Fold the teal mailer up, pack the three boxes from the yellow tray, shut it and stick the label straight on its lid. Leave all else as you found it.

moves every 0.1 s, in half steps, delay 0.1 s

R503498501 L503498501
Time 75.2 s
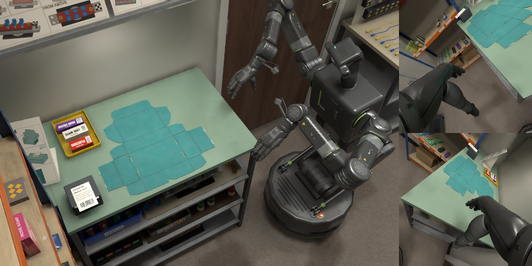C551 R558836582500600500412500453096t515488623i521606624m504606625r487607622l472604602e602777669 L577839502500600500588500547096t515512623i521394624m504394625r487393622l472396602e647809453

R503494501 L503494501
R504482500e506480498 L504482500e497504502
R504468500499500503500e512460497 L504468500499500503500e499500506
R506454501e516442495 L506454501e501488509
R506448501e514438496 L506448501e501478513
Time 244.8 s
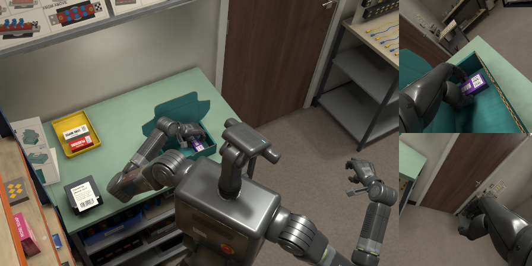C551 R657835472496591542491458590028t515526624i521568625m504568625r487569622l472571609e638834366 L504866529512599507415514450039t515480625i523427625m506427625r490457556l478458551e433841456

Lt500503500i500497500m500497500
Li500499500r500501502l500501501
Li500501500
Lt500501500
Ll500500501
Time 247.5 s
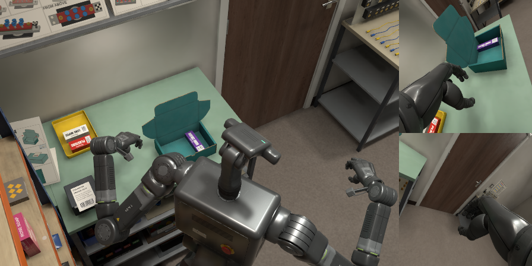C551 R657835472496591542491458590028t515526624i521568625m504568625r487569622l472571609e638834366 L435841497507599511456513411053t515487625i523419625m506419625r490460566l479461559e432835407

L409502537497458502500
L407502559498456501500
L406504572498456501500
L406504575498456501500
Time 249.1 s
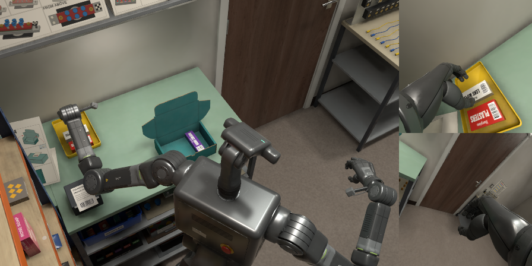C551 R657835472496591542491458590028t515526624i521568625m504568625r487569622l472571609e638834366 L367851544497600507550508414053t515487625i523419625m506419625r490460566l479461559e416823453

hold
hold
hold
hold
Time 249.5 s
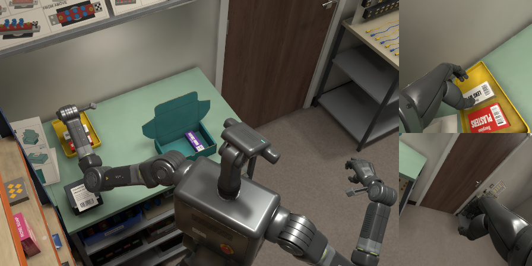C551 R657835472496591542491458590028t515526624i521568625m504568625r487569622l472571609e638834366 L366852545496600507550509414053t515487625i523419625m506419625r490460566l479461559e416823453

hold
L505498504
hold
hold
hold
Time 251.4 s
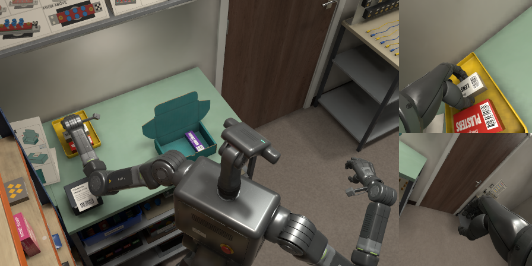C551 R657835472496591542491458590028t515526624i521568625m504568625r487569622l472571609e638834366 L367867544496600508549509413046t515485625i523424625m506424625r490460566l479461559e419828452

Lt500497499i500501500m500501499
Lt500490499i500502500m500503499r500500498l500500499
Lt501484497i500505499m500506498r500500497l500500497
L503494501t501483497i499507499m500508498l501500497
L503478501t501483497i499510499m500510498r500500497
L503454501t501483497r500500497l501499498
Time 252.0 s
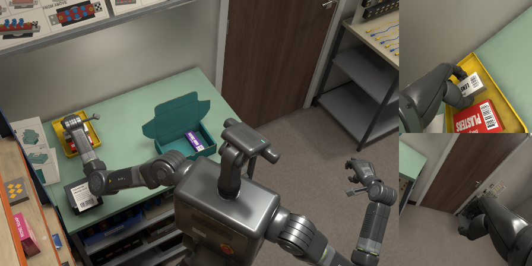C551 R657835472496591542491458590028t515526624i521568625m504568625r487569622l472571609e638834366 L367866544496600508549509413043t515482624i523424625m506424625r490460564l479461557e419828452

L503422501l500500498
L503404501r500500497l500500498
L503424501l500500498
Lr500500497l500499498
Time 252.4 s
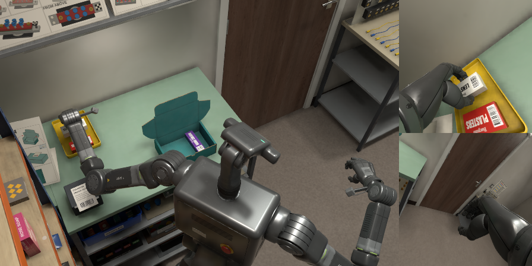C551 R657835472496591542491458590028t515526624i521568625m504568625r487569622l472571609e638834366 L367852544496600508549509413043t515482624i523425626m506425625r491460560l479461554e416823453

hold
hold
L525468484500504500500r499499498l500499498
L553442464500510500500
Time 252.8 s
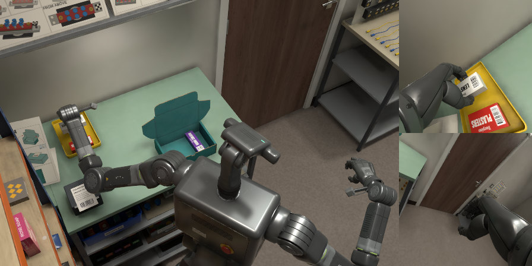C551 R657835472496591542491458590028t515526624i521568625m504568625r487569622l472571609e638834366 L367850544496600508549509413043t515482624i523425626m506425625r491460558l479460553e416823452

L579446445500522500500e502516437
L591474434498534501500
L595494430498540501500r500498499l500499500
L595496430499542498500
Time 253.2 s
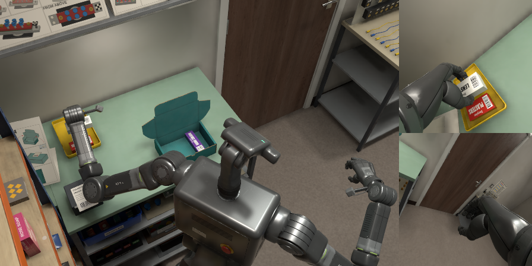C551 R657835472496591542491458590028t515526624i521568625m504568625r487569622l472571609e638834366 L382842534496600508534509406043t515482624i523425626m506425625r490459557l478459551e418828439

L595496430499544498500
L596496431499544498500
L598498430499544498500
L598498430499542498500
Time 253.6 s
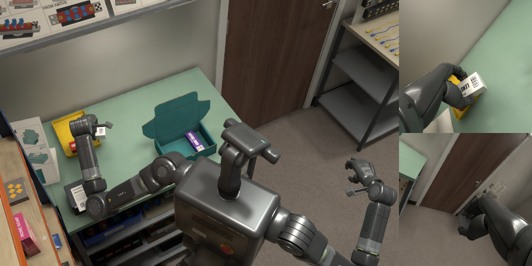C551 R657835472496591542491458590028t515526624i521568625m504568625r487569622l472571609e638834366 L399842520499600509507509401043t515482624i523425626m506425625r490457556l478458551e422832426

L597496428499542498500
L598496430499544498500
L598498430497544499500
L595498434499544498500
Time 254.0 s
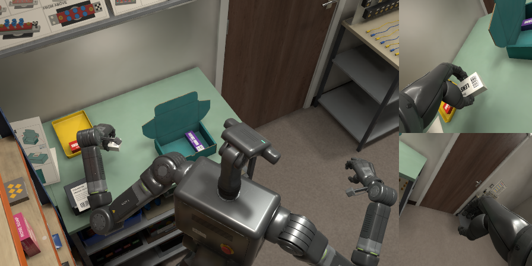C551 R657835472496591542491458590028t515526624i521568625m504568625r487569622l472571609e638834366 L417841506501600509479509403043t515482624i523425626m506425625r490457556l478458551e428834414

L595498448499544498500
L593498471499544498500
L593500500499544498500
L591500523499542498500
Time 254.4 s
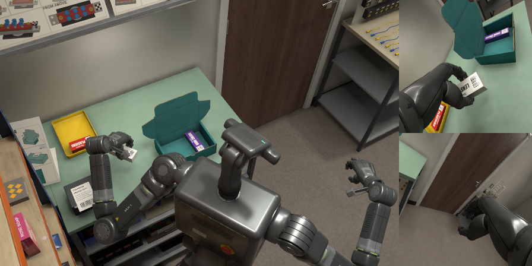C551 R657835472496591542491458590028t515526624i521568625m504568625r487569622l472571609e638834366 L435841497503600508453509412043t515482624i523425626m506425625r490457556l478458551e430834410

L590498533499542498500
L588498536499542498500
L590498537500542500500
L591500539500540500500
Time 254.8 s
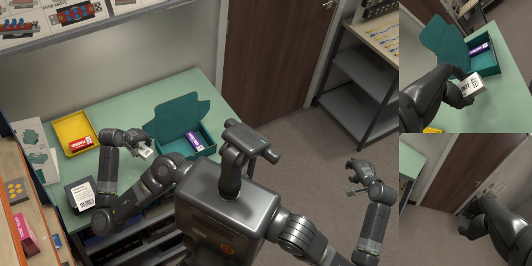C551 R657835472496591542491458590028t515526624i521568625m504568625r487569622l472571609e638834366 L452841503506600506430508429043t515482624i523425626m506425625r490457556l478458551e425833421

L597500547500532500500
L602502556499524498500
L607502560501520497500
L605506561502518499500
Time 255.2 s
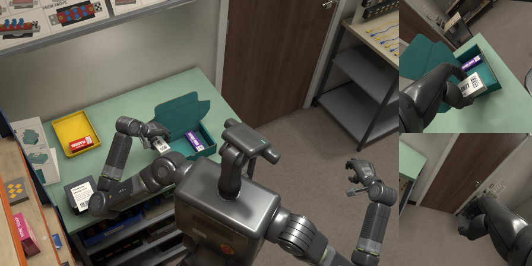C551 R657835472496591542491458590028t515526624i521568625m504568625r487569622l472571609e638834366 L474842513507600504416508446043t515482624i523425626m506425625r490457556l478458551e421832439

L597522554502514499500
L580544546502508499500e517508563
L552570529
L523586514
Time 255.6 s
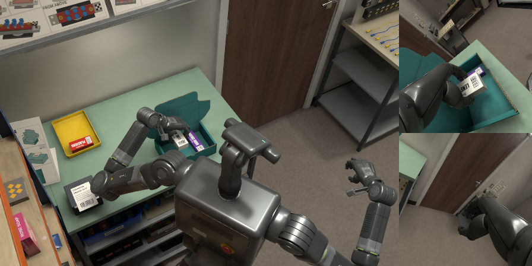C551 R657835472496591542491458590028t515526624i521568625m504568625r487569622l472571609e638834366 L489849522507600503412508452043t515482624i523425626m506425625r490457556l478458551e423832453

L504588502
L500578500
L509548506
L518520513
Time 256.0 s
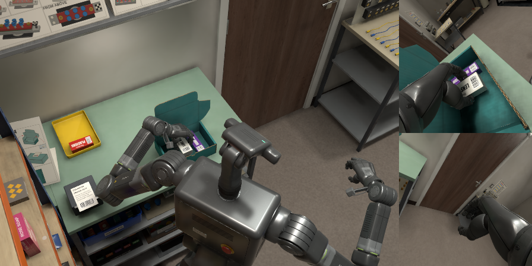C551 R657835472496591542491458590028t515526624i521568625m504568625r487569622l472571609e638834366 L490863522508600504413508452043t515482624i523425626m506425625r490457556l478458551e426836447

L524502518
L524500515
L516504511
L508506505
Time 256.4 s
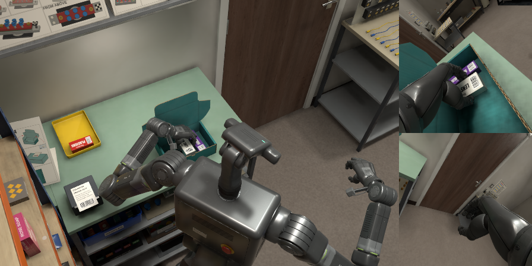C551 R657835472496591542491458590028t515526624i521568625m504568625r487569622l472571609e638834366 L494865525508600504413509452043t515482624i523425626m506425625r490457556l478458551e427837451

L503506501
hold
hold
hold
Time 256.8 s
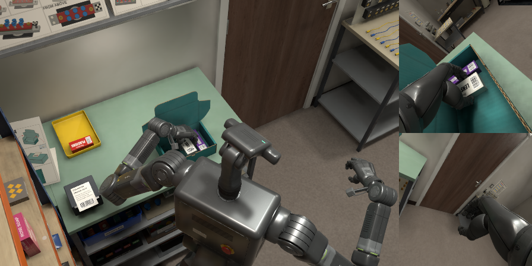C551 R657835472496591542491458590028t515526624i521568625m504568625r487569622l472571609e638834366 L495865525508600505413509452043t515483624i523425626m506425625r490457556l478458551e428838451

L501500502500500500500
hold
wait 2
Lt501485497i500508498m500507498
Lt501494499i500503499m500503499
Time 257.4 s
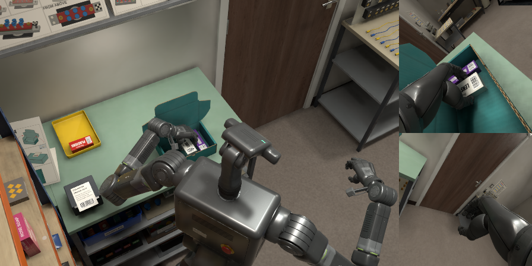C551 R657835472496591542491458590028t515526624i521568625m504568625r487569622l472571609e638834366 L495865525508600505413510452043t515483624i523425626m506425625r490457556l478458551e428838451

Lt500501500i500499500m500499500
hold
Lt500501500i500498500m500498500
Lt500501500i500497500m500497500
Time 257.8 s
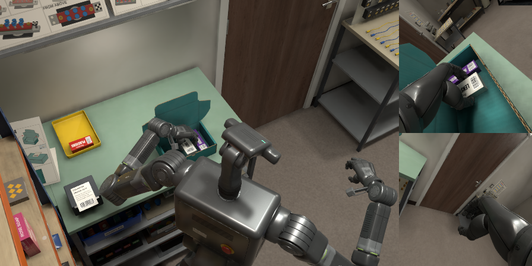C551 R657835472496591542491458590028t515526624i521568625m504568625r487569622l472571609e638834366 L495865525508600505413509452047t515485625i523424625m506424625r490457556l478458551e428838451

Lt500504500i500495500m500495500
Lm500494500r500501502l500500503
Lt500502500m500494500r500502506l501502505
Lm500495500r500501505l501502506
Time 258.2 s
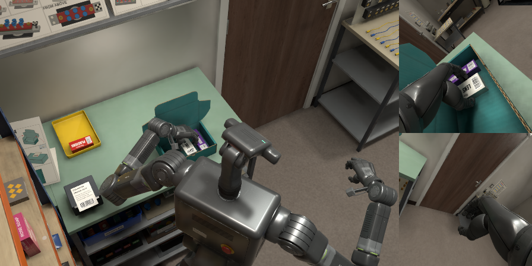C551 R657835472496591542491458590028t515526624i521568625m504568625r487569622l472571609e638834366 L495865525508600505413509452055t515489625i524419625m506419625r490458558l478458553e428838451

Lr500503504l500501503
Lr500502503l500500502
Lr500501503l500500502
Lm500500501r500500502
Lr500500502
Lr500500502l500501501
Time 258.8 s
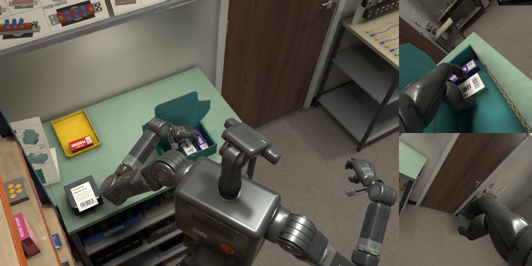C551 R657835472496591542491458590028t515526624i521568625m504568625r487569622l472571609e638834366 L495865525508600505413509452056t515488624i524419625m506417626r490461565l478460559e428838451

Lm500501500
Lr500499501
L500500500498500501500
Lm500501500l501500500
L498500501
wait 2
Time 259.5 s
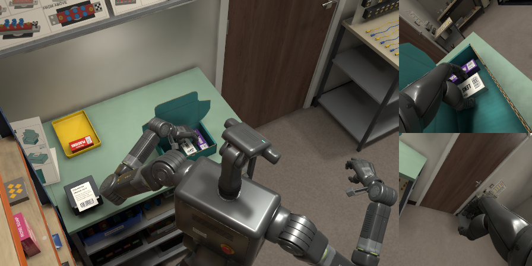C551 R657835472496591542491458590028t515526624i521568625m504568625r487569622l472571609e638834366 L494865525508600504413509452055t515488624i524419625m506418626r490460566l479461559e428838451

hold
L500472500
L500444500t500502500i500497500m500498500
L500410500
L492398495
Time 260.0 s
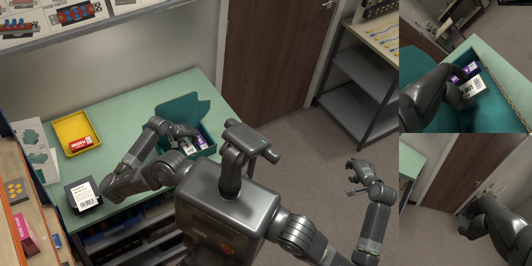C551 R657835472496591542491458590028t515526624i521568625m504568625r487569622l472571609e638834366 L494859525508600505413509452057t515489624i524417625m506417626r490460566l479461559e426835454

L459418477498496501500
L421454455498490501500
L396480438496486500500e489508398
L391486434496486500500
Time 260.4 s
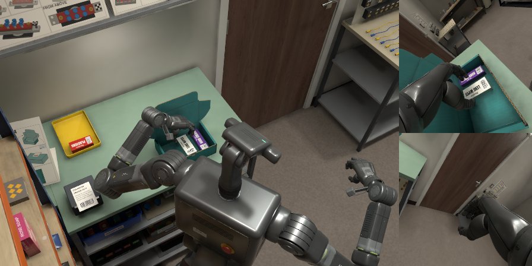C551 R657835472496591542491458590028t515526624i521568625m504568625r487569622l472571609e638834366 L485845519507600504415508448059t515490624i524416625m506416626r490460566l479461559e422833446

L390486435496486500500
L392488439497484502500
L397490447495478503500
L401494454493472504500
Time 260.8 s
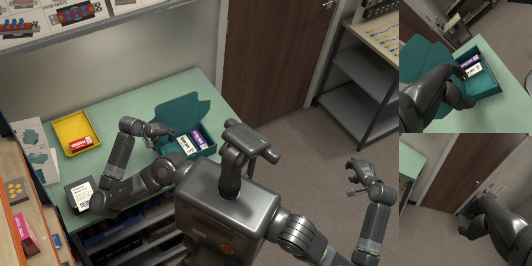C551 R657835472496591542491458590028t515526624i521568625m504568625r487569622l472571609e638834366 L464842507507600504421508440059t515490624i524416625m506416626r490460566l479461559e423833427

L406498461492464503500
L408500464492460503500
L407500467492456503500
L410500470492456503500
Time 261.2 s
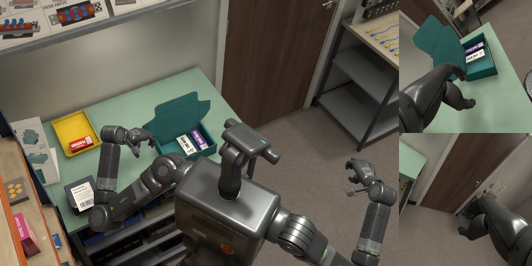C551 R657835472496591542491458590028t515526624i521568625m504568625r487569622l472571609e638834366 L446842500505600501437504422059t515490624i524416625m506416626r490460566l479461559e425832415

L413502482492458503500
L415502497492458503500
L419502521492458503500
L421500539493458504500
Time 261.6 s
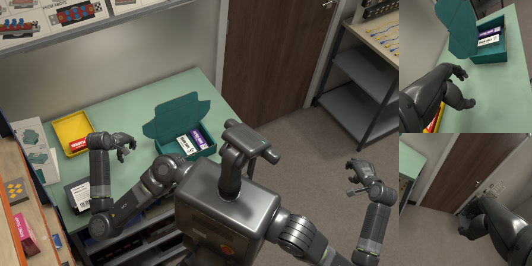C551 R657835472496591542491458590028t515526624i521568625m504568625r487569622l472571609e638834366 L427842497505600497465499406059t515490624i524416625m506416626r490460566l479461559e425830411

L421500551493458504500
L420502554493458504500
L422502552494458502500
L422502552494456502500
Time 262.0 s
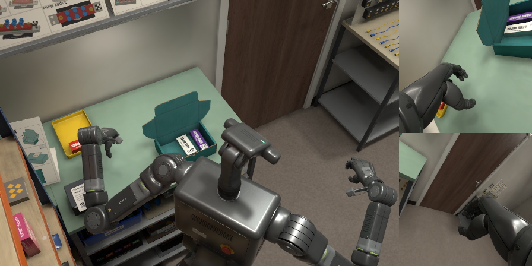C551 R657835472496591542491458590028t515526624i521568625m504568625r487569622l472571609e638834366 L413843506504600494489494401059t515490624i524416625m506416626r490460566l479461559e420828420

L423502550493456504500
L421502551493458504500
L422500552493458504500
L422500552493458504500
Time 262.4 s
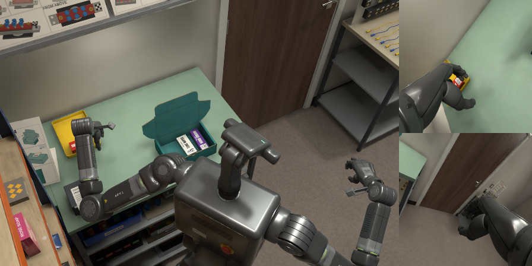C551 R657835472496591542491458590028t515526624i521568625m504568625r487569622l472571609e638834366 L398843515505599490517490402059t515490624i524416625m506416626r490460566l479461559e415824429

L422500552493458504500
L424506551495460503500
L425528550497472502500
L429552545498484504500
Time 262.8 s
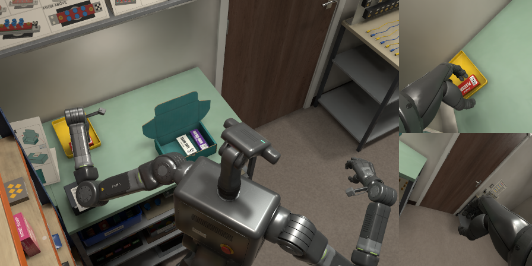C551 R657835472496591542491458590028t515526624i521568625m504568625r487569622l472571609e638834366 L381845526508599488544486412059t515490624i524416625m506416626r490460566l479461559e412819441

L455544529
L481520515
hold
L504498500501500502500
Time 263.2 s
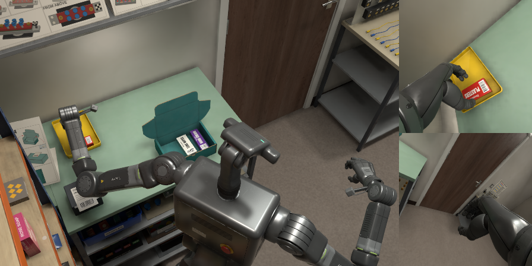C551 R656835472496591542491458590028t515526624i521568625m504568625r487569622l472571609e638834366 L374851530507599487547485413059t515490624i524416625m506416626r490460566l479461559e412818445

L504498500
L503516501507500503500
L500546500514502507500
L500566496517502508500
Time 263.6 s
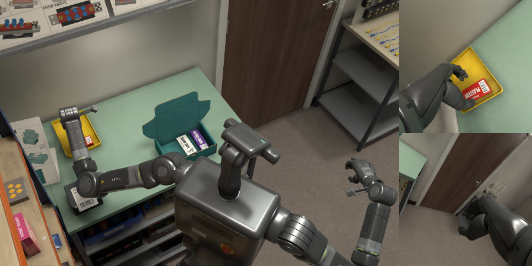C551 R657835472496591542491458590028t515526624i521568625m504568625r487569622l472571609e638834366 L375853530505599490547489412059t515490624i524416625m506416626r490460566l479461559e413821443

L501566497512502507500
L501546502
L500530507
L500516507
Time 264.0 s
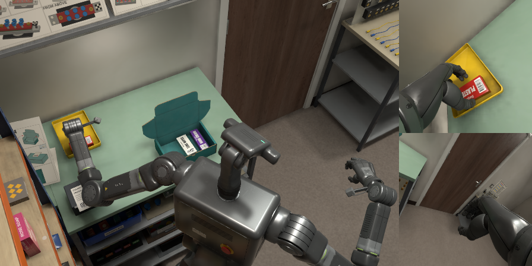C551 R657835472496591542491458590028t515526624i521568625m504568625r487569622l472571609e638834366 L374865530502600496546496411060t515490624i524416625m506416626r490460566l479461559e417826440

L500512507
L499510503
hold
hold
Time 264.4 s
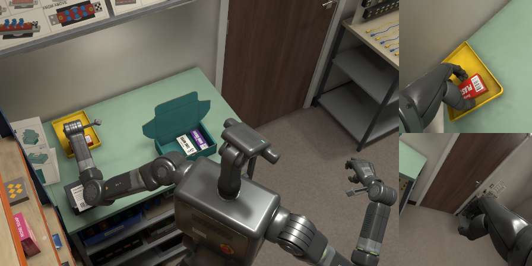C551 R657835472496591542491458590028t515526624i521568625m504568625r487569622l472571609e638834366 L373867530502600496546496411060t515491624i524416625m506416626r490460566l479461559e417827441

hold
Lt500494500i500505500m500505500
Lt500489500i500511500
Lt500494500m500505500
L503498501t500496500i500505500m500506500
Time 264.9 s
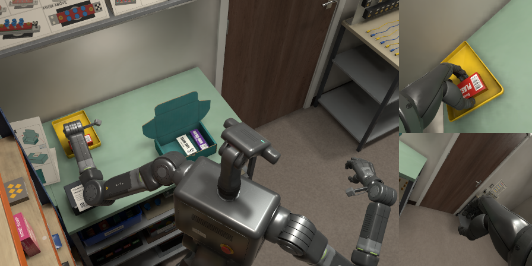C551 R657835472496591542491458590028t515526624i521568625m504568625r487569622l472571609e638834366 L373867530502600496546496411049t515485625i524422626m506420626r490460566l479461559e417827441

Lt500502500i500499500m500506500
Lt500494499i500503499m500502499r500500499
Lt501486498i499506499m500503498r500500497l500500498
Lt501480497i499509499m500506498
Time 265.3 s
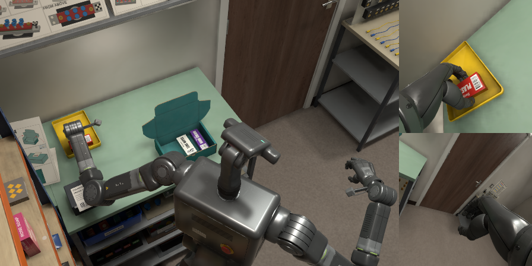C551 R657835472496591542491458590028t515526624i521568625m504568625r487569622l472571609e638834366 L374867530502600496546496411047t515485624i524424625m506423626r490460566l479461559e417827441

L503486501t501482497i499509499r500500497l501500497
L503468501t501482497i499511498m500509498r500500497
L501438502r500500497l501499498
L501408502r500500497l500500498
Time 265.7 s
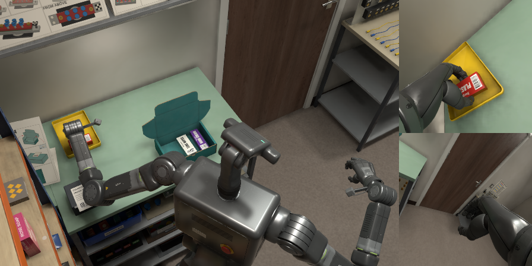C551 R657835472496591542491458590028t515526624i521568625m504568625r487569622l472571609e638834366 L374864530502600496546496411045t515483624i524424625m507423625r490460562l479461556e416825441

L504410502r500500497l500500498
L506446501
L503484501500500500500t502482497r500499497l500499498
hold
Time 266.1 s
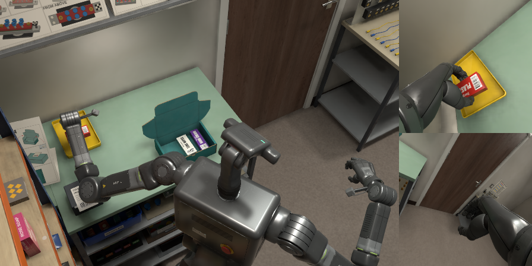C551 R657835472496591542491458590028t515526624i521568625m504568625r487569622l472571609e638834366 L374851531502600497546496411045t515483624i524424625m507424625r490460559l479460554e414822442

hold
L526468485500504500500r499499499l500499498
L553444471500510500500
L575446457500522500500
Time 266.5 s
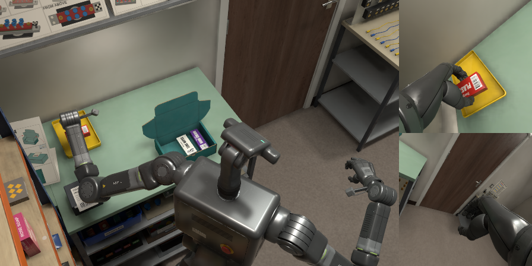C551 R656835472496591542491458590028t515526624i521568625m504568625r487569622l472571609e638834366 L376848529502600497545497411045t515483624i524424625m507424625r490459557l478459552e414822439

L583472452500532500500r500499499e509510444
L586492449498540501500
L586496449497542499500
L589496450499544498500
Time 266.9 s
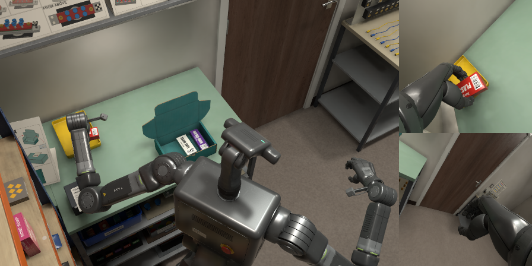C551 R657835472496591542491458590028t515526624i521568625m504568625r487569622l472571609e638834366 L391843520500600497526497403045t515483624i524424625m507424625r490458556l478459551e416825428

L587496451499544498500
L586498449499544498500
L586496449499542498500
L588496448499542498500
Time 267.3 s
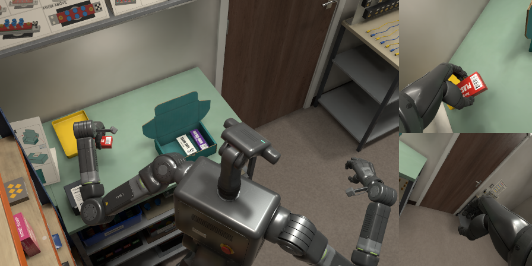C551 R657835472496591542491458590028t515526624i521568625m504568625r487569622l472571609e638834366 L407843510499600497497496400045t515483624i524424625m507424625r490458556l478459551e420827419

L589496450499542498500
L587498451499544498500
L588498453499544498500
L588498467499544498500
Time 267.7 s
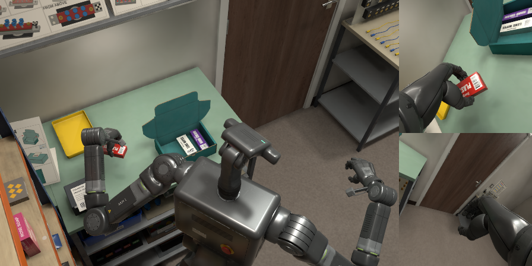C551 R657835472496591542491458590028t515526624i521568625m504568625r487569622l472571609e638834366 L423842500498600497470496405045t515483624i524424625m507424625r490458556l478459551e423828411

L590498488499542498500
L589498509499542498500
L590498525499542498500
L589500535499542498500
